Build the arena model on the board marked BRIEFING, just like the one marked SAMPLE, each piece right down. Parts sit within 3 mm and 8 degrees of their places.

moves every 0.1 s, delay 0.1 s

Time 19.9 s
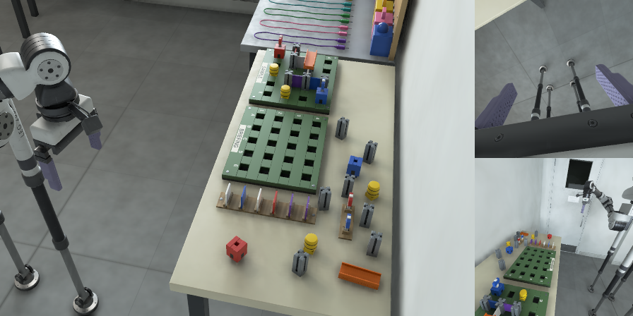C543 R429668423500600500459500409110e350638390

hold
R502496504500499500500
R505490511500497499500e512498499
R510486524499494498500e524499497
R515487537499492498500e535495499
R518489546499490498500e538487505
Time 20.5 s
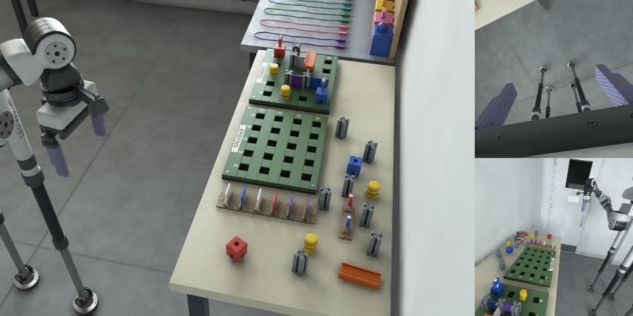C543 R433663433502600500467500406110e359636389

R520492549499490497500e536482510
R520495549499490497500e539485511
R520496549500490497500e548495509
R520498549500490497500e552499510
R520499550500490497500e555502513
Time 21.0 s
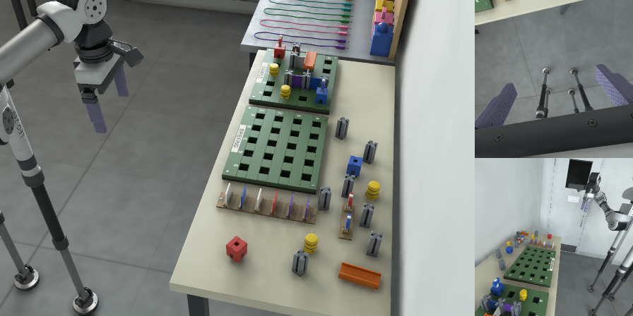C543 R443660459507600499485500401110e383630395

R520499550500490497500e553501518
R520500549501490497500e553505521
R520500549501490496500e550504525
R520500549501489496500e550507529
R520500550500490497500e544503533
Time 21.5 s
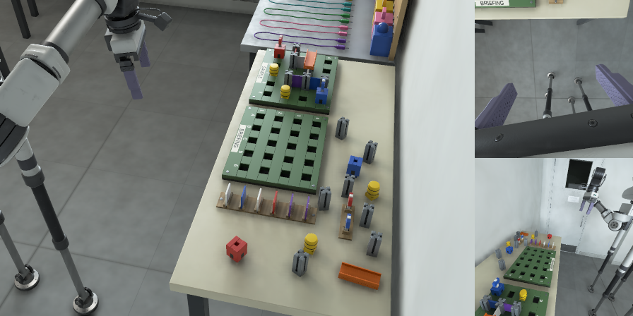C543 R454660486513599501504500400110e412632408

R520500550500490497500
R520499550501490496500e536503537
R520499549501490496500e537509538
R520501549501490497500
R520500550501490497500
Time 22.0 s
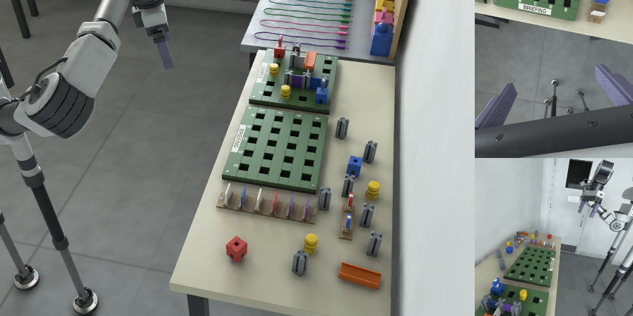C543 R465660513518598504523500403110e431633430

R519499550501490497500
R520499549501490496500e519502542
R521499549502490496500e523513544
R521500550502490497500e520514545
R520500548502490497500
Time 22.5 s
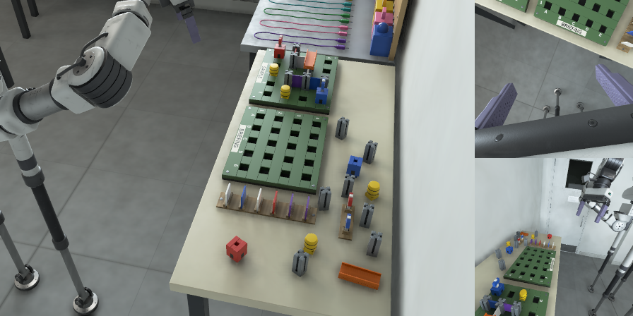C543 R476660541521597510541500409110e443636454

R518499545502490497500
R514499536502492497500
R510500524501495498500
R507500512
hold
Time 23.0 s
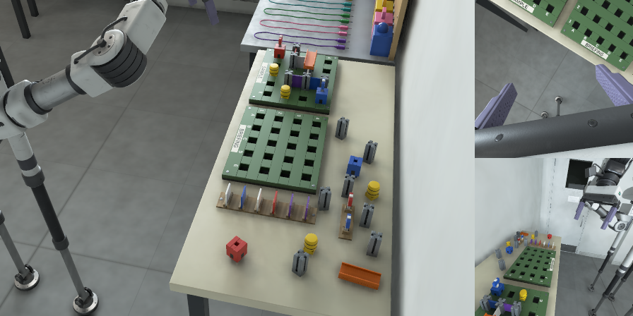C543 R482660558523596514551500414110e445637469

hold
R500499499
hold
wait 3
B501501501
B507504504
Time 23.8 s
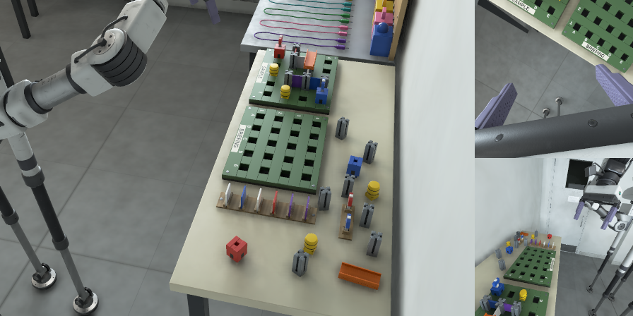C543 R482660558524596514551500414110e445637469

R500500500 B518509511
R502501500 B531516519
B541522525
B548526529
B553529532
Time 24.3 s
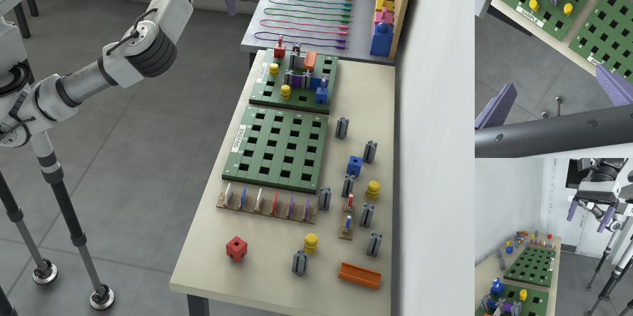C543 R497660572522596516558500418110e466637481

B554530533
B552529532
B548526530
B541522526
B531517519
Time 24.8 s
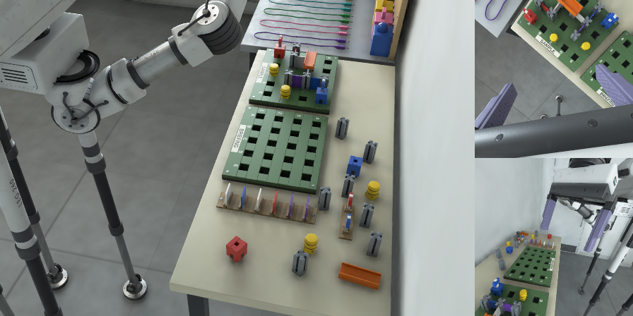C543 R518660596520596518567500425110e497637502

B519510512
B508504505
hold
hold
hold
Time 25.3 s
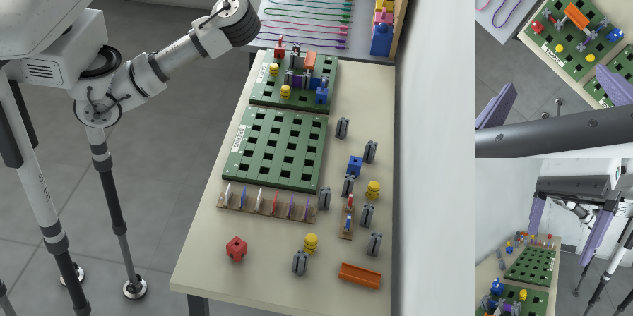C543 R521660601520596519568500427110e502637507

hold
hold
hold
R499500488500502500460
R498500473499505501460
R496500457499508501460
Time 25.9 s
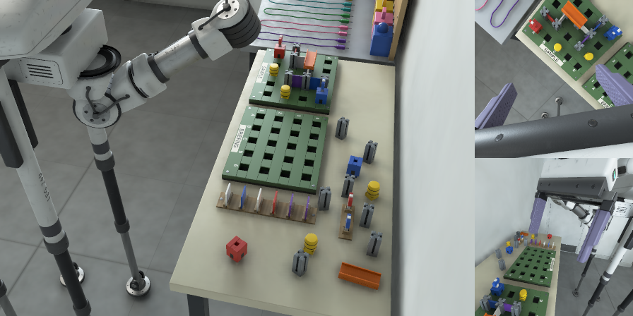C543 R520660596520596517566500425102e503637502

R495500448499510501460
R495500443498511502464
R495500442498511502500
R494500442499511502500
R494501442499511503500
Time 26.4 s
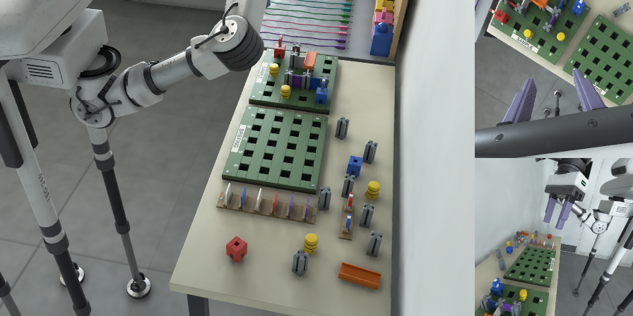C543 R518660566521597512550500413052e502636475

R495501442498511503500
R495500442498511503500
R494500442498511502500
R494500442499511502500
R495500442499511503500
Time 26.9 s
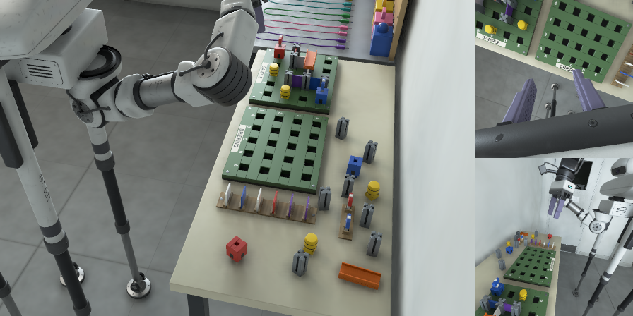C543 R515660535519598506531500405052e494639449

R495500443499511503500e467499454
R495500443499511502500e462498454
R494500442499511502500e464503459
R494500443499510503500e458500462
R495500443499510503500e454499465
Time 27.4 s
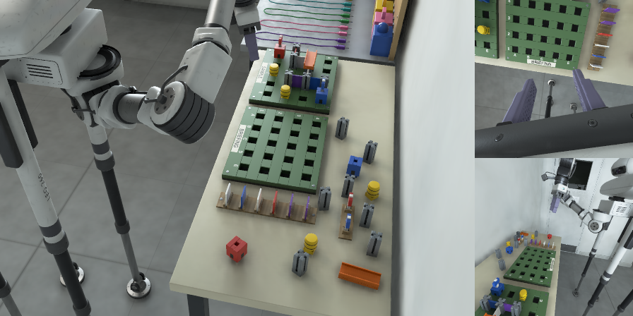C543 R512660504516599502511500401052e475640426

R494500443499511502500e449496469
R494500443500511502500e452501473
R494500444500511502500e453501478
R495501444500511503500e453500482
R495504444500511503500e457503485
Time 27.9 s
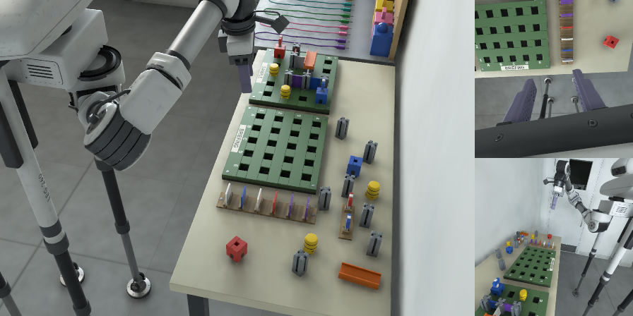C543 R509660473512599499491501400052e448640412

R494510445500511502500e456503488
R495520448499511502500e460507489
R495529453499511502500e462507492
R496537458500510502500e465508494
R496541463500511502500e472513494
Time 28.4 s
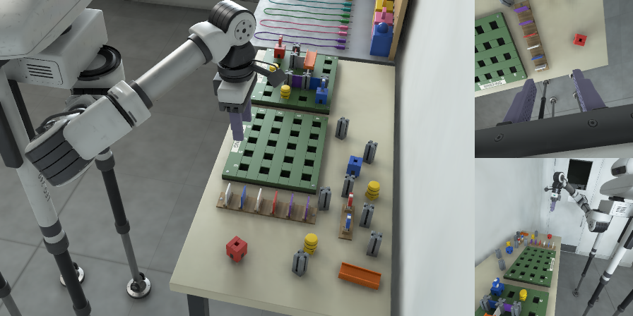C543 R506672446507600498471500404052e427644406

R497545468500511502500e480520492
R498549472501511502500e484523492
R498551477501511502500
R498552481500511501500
R498554485500510501500
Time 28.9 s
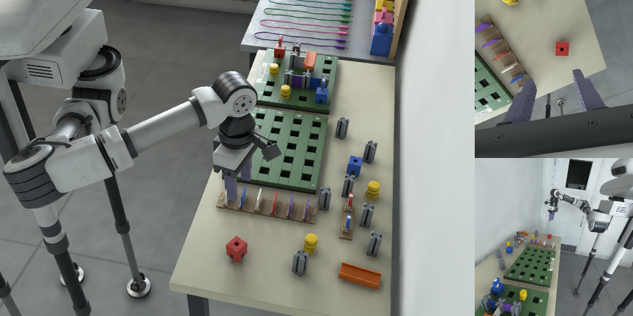C543 R504699432503600498452500412052e419656402

R498554488501510502500
R499553492501510502500
R500549495501510501500
R500536497501507500500
R500523499500504500500
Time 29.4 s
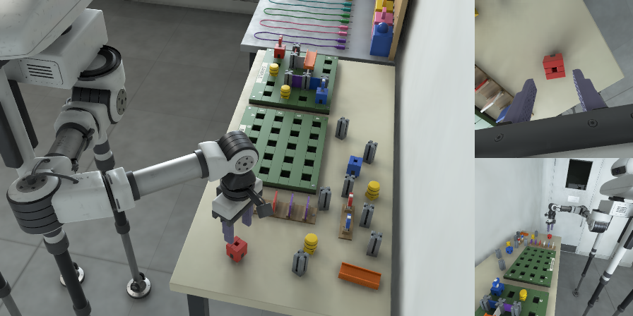C543 R504726428500600500438500422052e417669400

R499511500
hold
hold
hold
R500508501501501500500
R499517501
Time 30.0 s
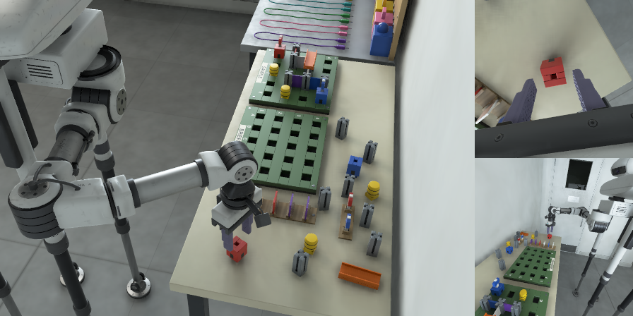C543 R503729428500600500436500423052e417671400

R499520500
R500519500
R500514500
R500509500
R500504500
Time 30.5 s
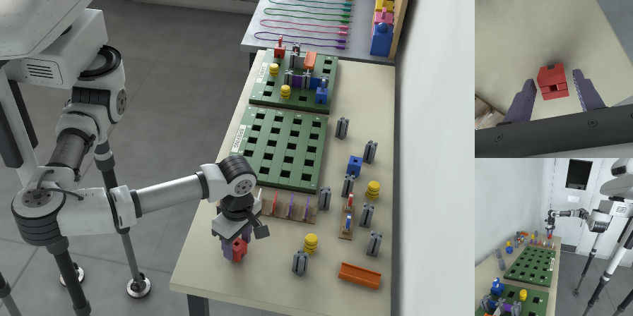C543 R503738428500600500436500423052e417675400

hold
hold
R500500500500501500460
R500500500500501500460
R500500500500500500460
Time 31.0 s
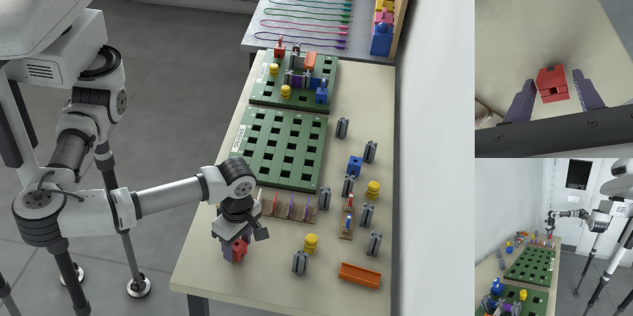C543 R503739428500600500435500424051e417675400

hold
R500500500500500500464
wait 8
R500501500
hold
hold
R500490500
R500478503
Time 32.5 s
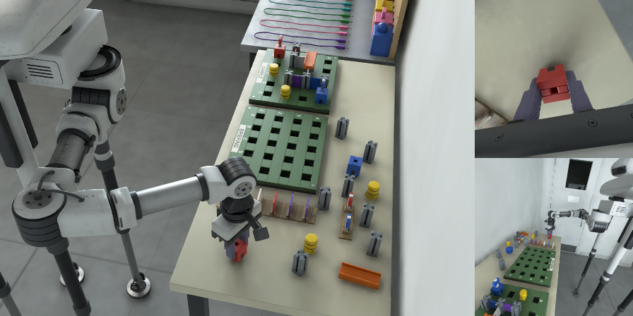C543 R503737428500600500435500424033e417674400

R502471514500504500500
R504471527500509500500
R506477540500512500500
R507485549500513500500
R508493554501513500500
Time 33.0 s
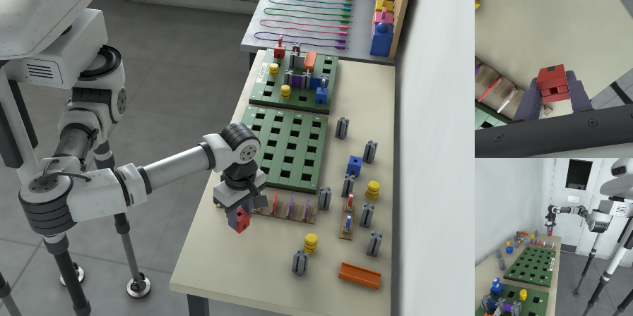C543 R505724444500600500424500435033e426665400

R508498555501513500500
R508499555501514500500
R508500554500514500500
R508500554500513500500
R508500555501513500500
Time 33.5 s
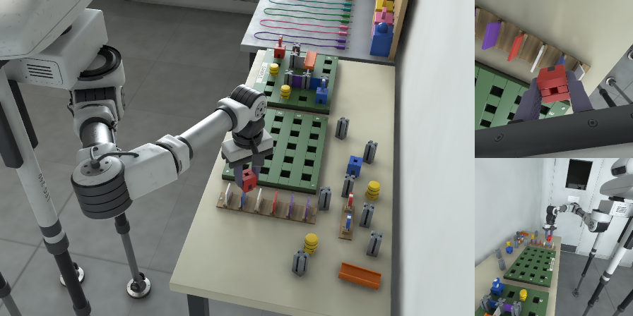C543 R510724474500600499410500456033e451660406

R508500555501514500500
R509500554500514499500
R509500555501513499500
R508500555501513500500
R508500554501514500500
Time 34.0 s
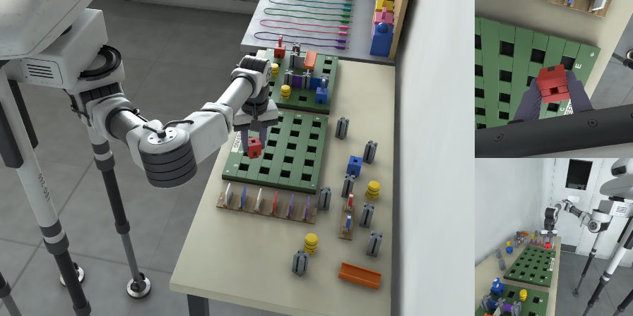C543 R514724504500600500402500480033e478655421

R508500554500514500500e542497540
R508500554500513500500
R508502554501513499500
R508504554501513499500
R508505554501513500500
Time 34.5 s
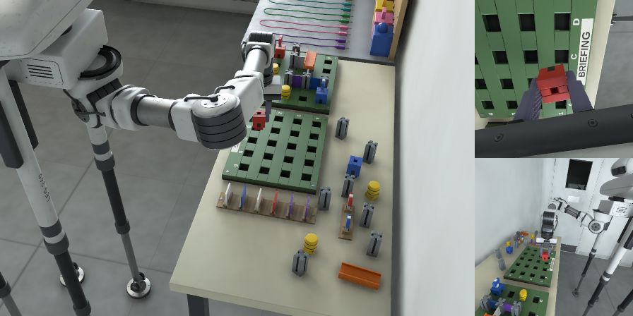C543 R518725533500600500400500505033e499654446

R507507550500513500500
R506510543500511500500
R504512528501507499500
R502512513501504499500
R501507504
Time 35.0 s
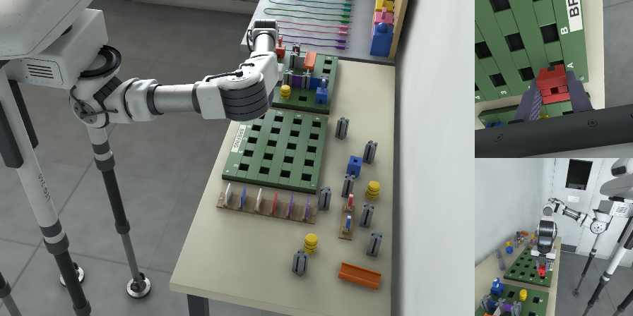C543 R521730552500600500403500522033e507656464

hold
hold
hold
R497502499499500501500
R494504498
R495506498
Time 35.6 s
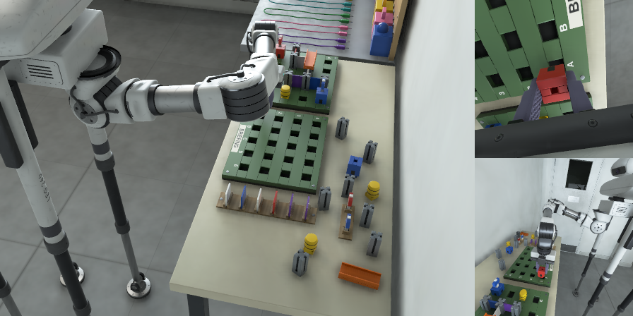C543 R520732552500600499403500523033e507657464

R498507499
R500508500
R500507501
R501506500
R500505500
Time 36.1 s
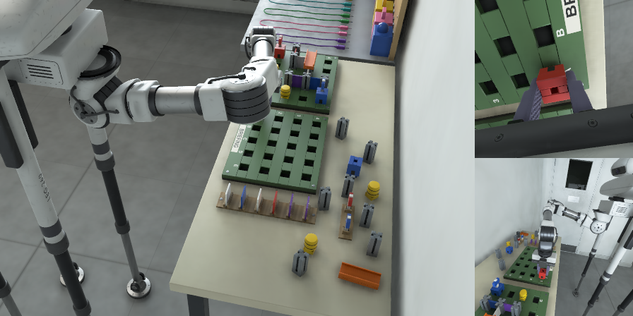C543 R519735552500600499403500523033e508658464

R500504500
R500503500
R500502500
hold
hold
R500501500500500500512
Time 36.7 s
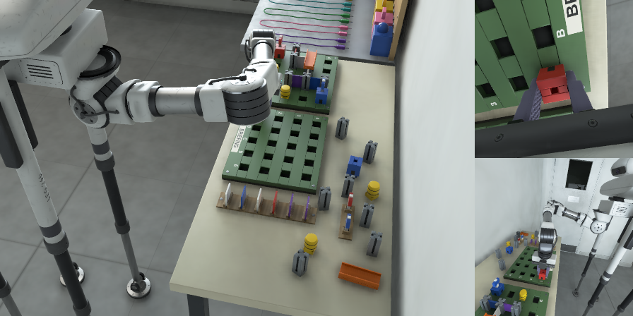C543 R519737552500600499403500522033e508659464

hold
hold
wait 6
R500499500
R500493500
R500484500
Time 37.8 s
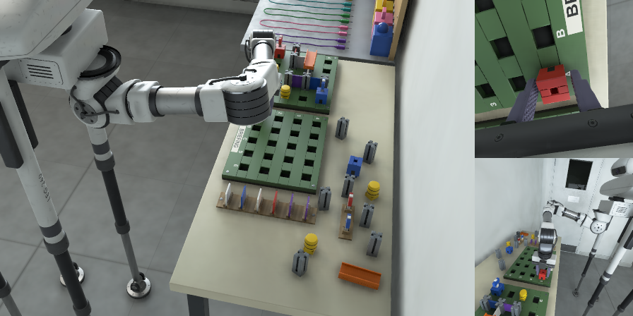C543 R519737552500600499403500523045e508659464

R505476498500496500500
R514473496499489500500
R525475492500482500497
R537480489500478500500
R546486486500476500500
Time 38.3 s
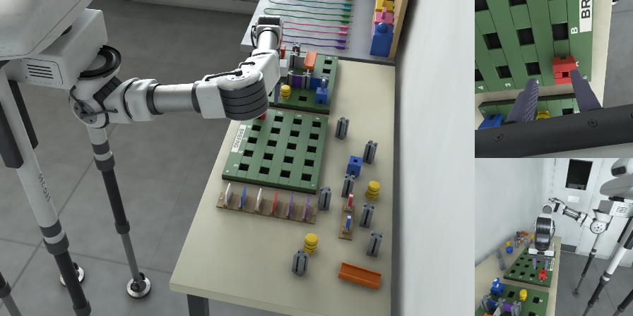C543 R527724549500600499400500503045e506655462

R549491485500474500500
R550495484500474500500
R550498484500474499500
R551501484500474499500
R550503485500473500500
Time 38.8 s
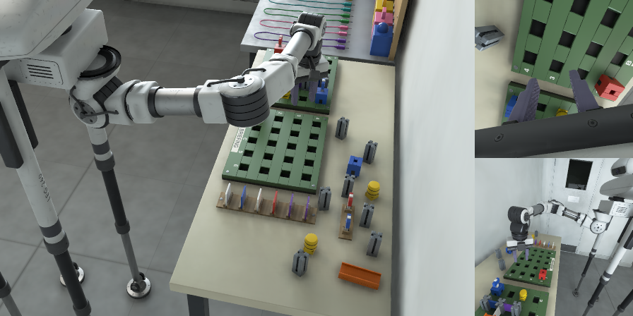C543 R554721541500600500410500457042e508660464

R548505486500475500500
R544506487500477499500
R533508490500482499500
R520510494500488499500
R509509498500494499500
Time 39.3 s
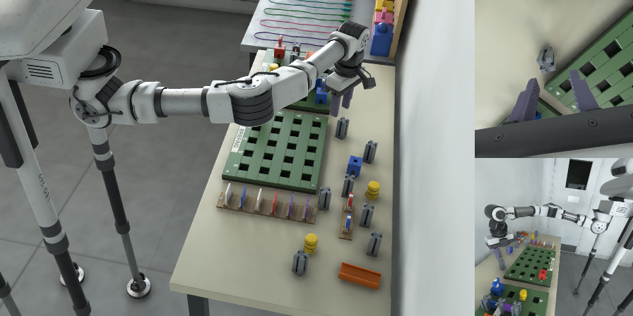C543 R576724534499600500434499425042e511666472

hold
hold
hold
hold
R501508500
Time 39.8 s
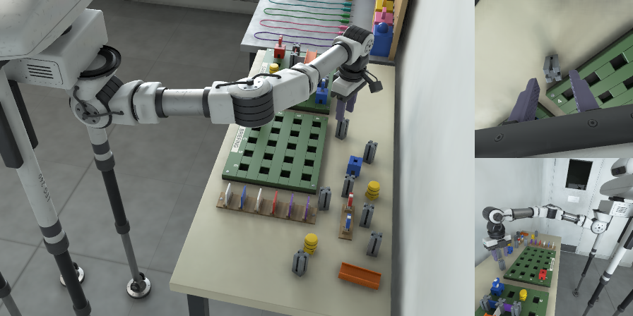C543 R577726534500600500436500423042e511667472

R501517501
R501521501
R501520500
R500515500
R500509500
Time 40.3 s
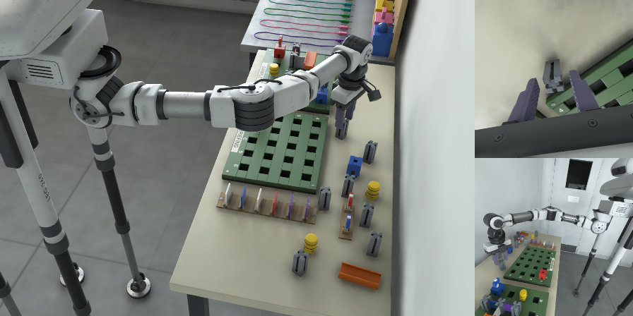C543 R578734534500600500436500423042e512671472

R500504500
hold
R500500500500500500460
R500500500500500500460
R500500500500500500460
hold
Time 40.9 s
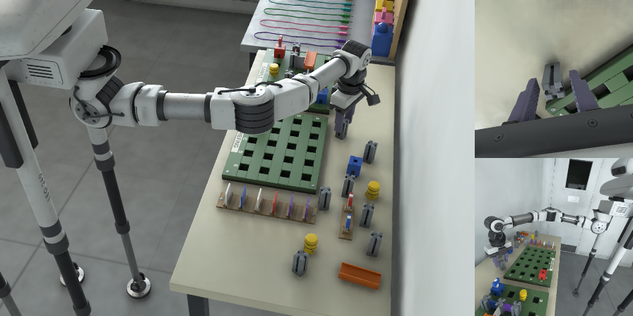C543 R578736534500600500436500423036e512672472

R500500500500500500464
hold
hold
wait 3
R500491500
R499480500500499500500
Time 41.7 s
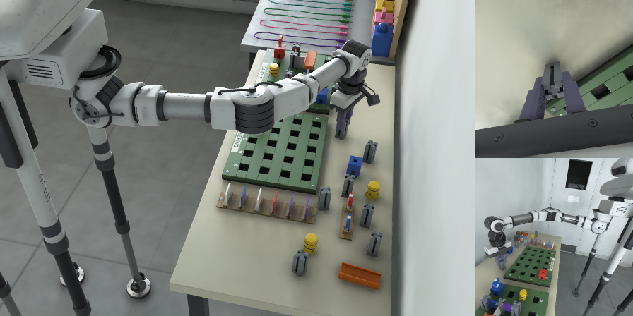C543 R578735534500600500436500423023e512671472

R492468503500495500500
R482463506500491500500
R470467510500489500500
R461476513500488500500
R456486514500487501500
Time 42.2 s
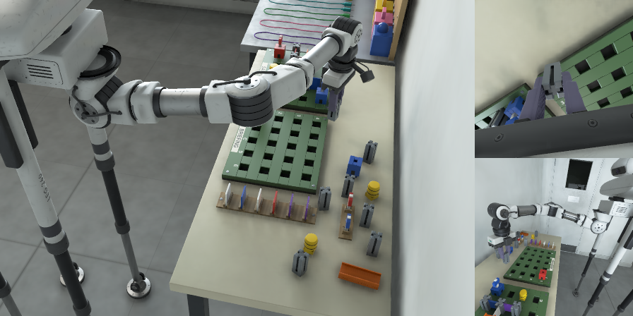C543 R566718538501600500449500414023e509662467

R453493515500487501500
R452499516500488501500
R453502516500488500500
R456505516500488500500
R461509513500490501500
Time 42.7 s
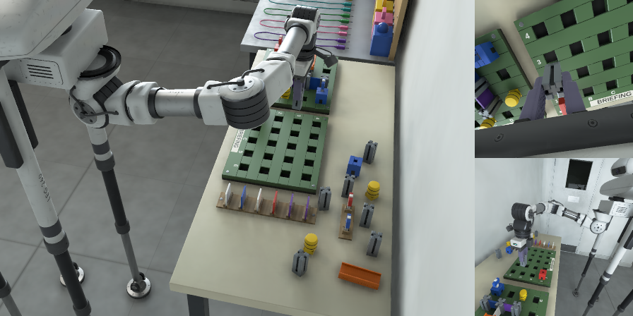C543 R541717546501600500471500404023e507659462

R473518509500493501500
R486525505500496500500
R495523502500498500500
R499517500
R500509500
